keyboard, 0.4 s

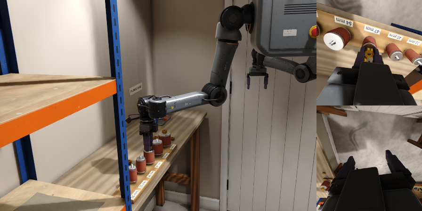R 603 412 1786, 0 100 0, 100 0 -10, 94. L -66 560 1264, 0 100 0, -29 0 -96, 27. Base. Camera 668, -1 27 96, 100 4 0

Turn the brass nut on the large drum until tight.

L> w1 z15
